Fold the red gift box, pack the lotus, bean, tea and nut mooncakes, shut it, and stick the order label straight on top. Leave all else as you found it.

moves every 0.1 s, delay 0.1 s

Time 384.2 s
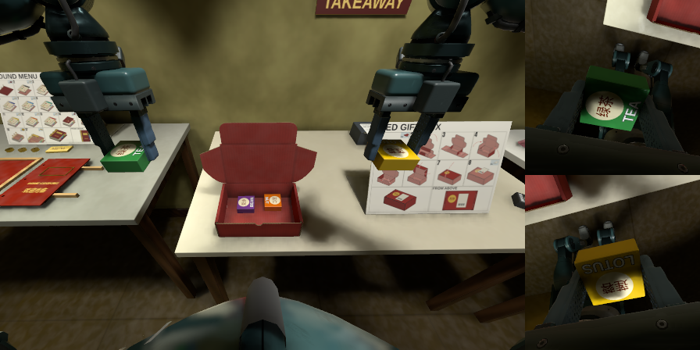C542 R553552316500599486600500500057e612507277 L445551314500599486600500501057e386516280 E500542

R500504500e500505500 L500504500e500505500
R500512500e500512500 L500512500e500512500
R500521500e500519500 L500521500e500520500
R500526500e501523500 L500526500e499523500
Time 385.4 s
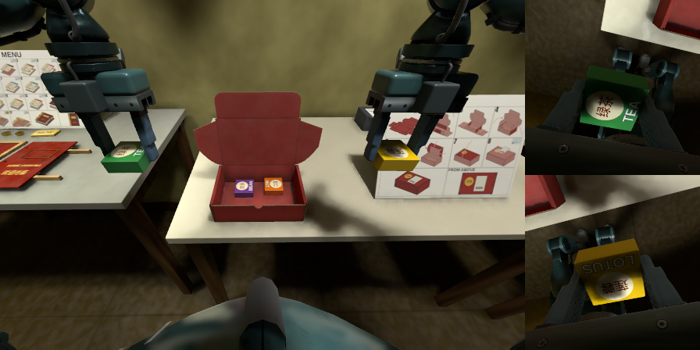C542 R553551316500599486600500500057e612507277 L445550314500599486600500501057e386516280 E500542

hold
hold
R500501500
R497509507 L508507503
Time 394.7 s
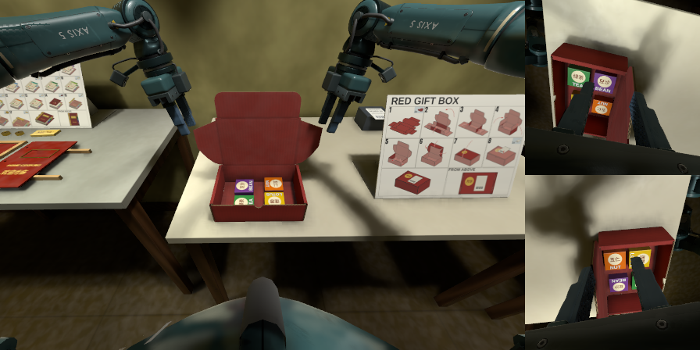C542 R539563366480598492513494401041e580513303 L454561362520598496495505600041e409517299 E500542

R494496514500510500500 L505496514500490500500
L502499505
R500499501
L500500500500500500500
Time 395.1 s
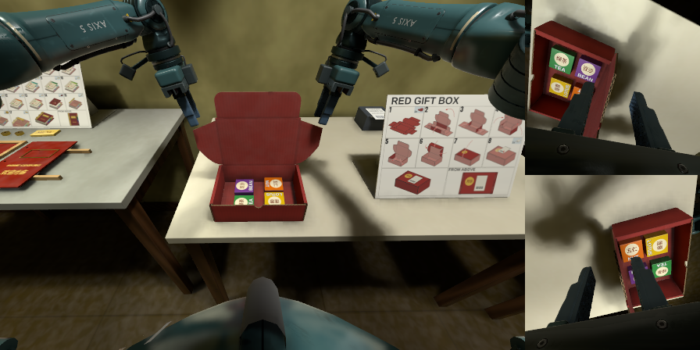C542 R537561371480598494501494400041e576513304 L456560366520598498482506598041e412516301 E500542

hold
hold
R498510499500501500500 L502510500
R496520498500502500484e504503501 L504520500500501500484
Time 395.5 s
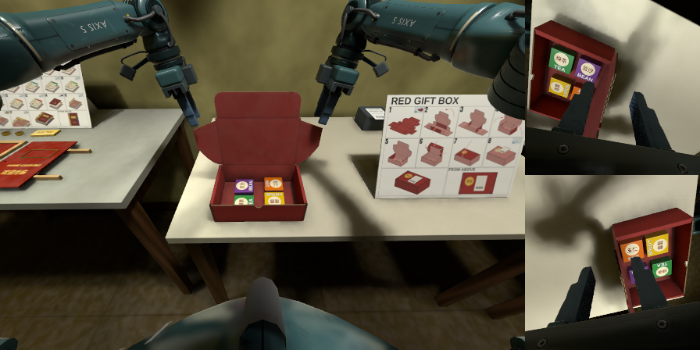C542 R537561371480598494501494400041e577514304 L456560366520598498482506598041e412517301 E500542

R495526499e504505501 L505526501
R495523499500502500500e503506501 L505524500
R497515499e502505501 L503514500
Re501502501 L501505500
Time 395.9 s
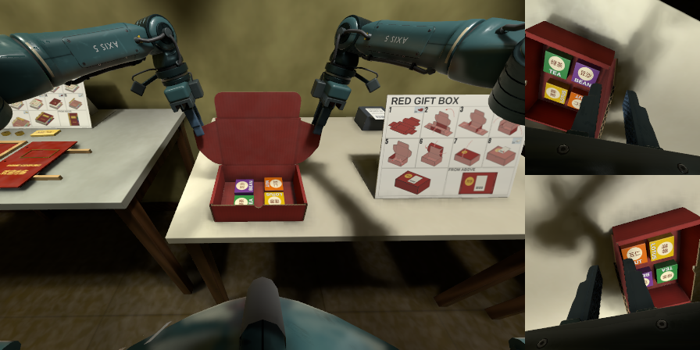C542 R535571370480598494498494400025e578516305 L458570366520598497483506598025e412521302 E500542

hold
hold
hold
R500500500500500500475 L500500500499500500475
hold
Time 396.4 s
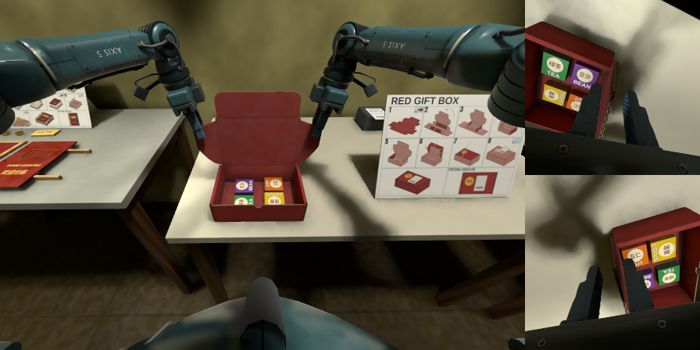C542 R535572370480598494498494400025e578516305 L458570367520598497483506598025e412521302 E500542

hold
hold
hold
hold
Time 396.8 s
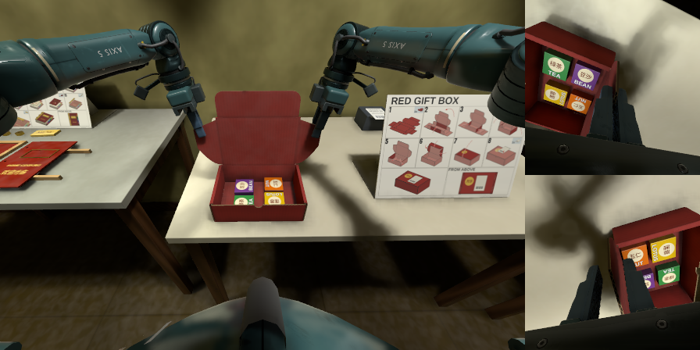C542 R535572370480598494498494400025e578516305 L458570367520598497483507598003e412521302 E500542

hold
hold
hold
hold
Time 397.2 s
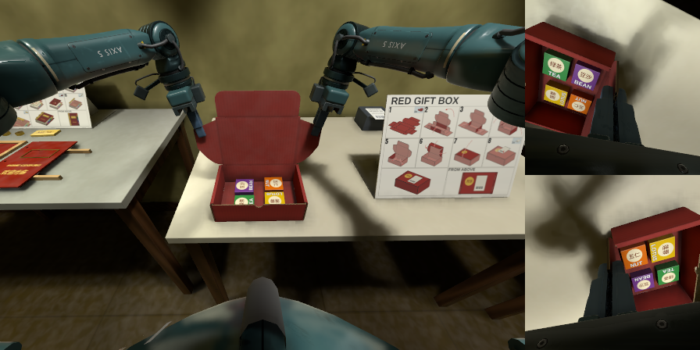C542 R535572370479598494498493400002e578516305 L458570367521598497483507598002e412521302 E500542

hold
hold
R500500498500508500500 L501500497500493500500
R499499495500516499500 L501500494500486501500
R498499493500519499500 L502499493500483501500
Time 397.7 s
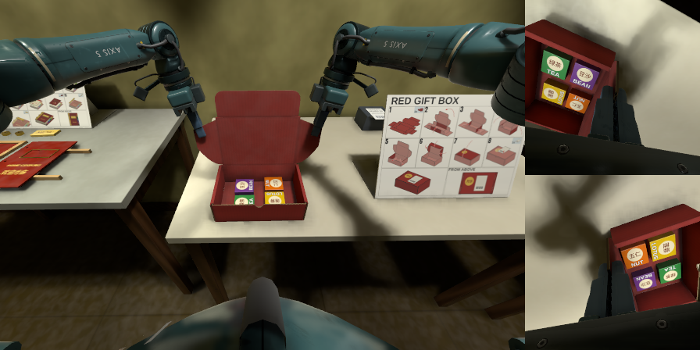C542 R535572369480598496487493401002e580515304 L459570365520598499473506596002e410520301 E500542

R498499493500519499500 L503499493500482501500
R497499493500519499500 L503499494499482501500
R497499493500520499500 L504499494499482501500
R496499493500520499500e503487493 L505499494499482501500
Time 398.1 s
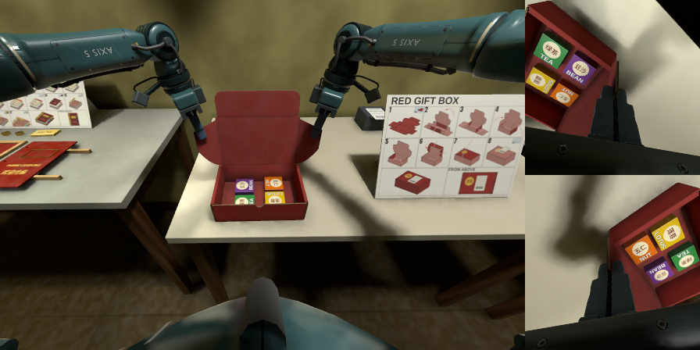C542 R534571366481598502460494409002e584511300 L460570363518598505449505586002e407518299 E500542

R496499493500519499500e501486493 L505499494499482501500
R495499494500519499500 L505499494499483501500
R494499494500519499500 L506499494499482501500
R493499494500519499500e500495497 L506499495500482501500e503490497
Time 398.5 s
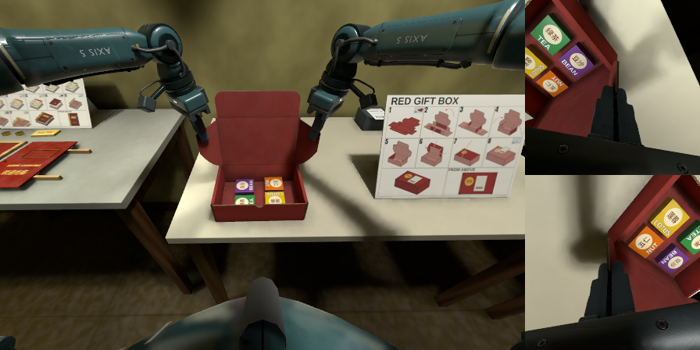C542 R533572363484599507435495424002e584506298 L461570360514599509428504569002e406515297 E500542

R493499495500519499500e500497498 L507499496500483501500
R493499495500519499500 L508498496499483500500
R492499495500519499500 L508499496499482500500
R492499496500519499500e495496499 L508499496499483501500
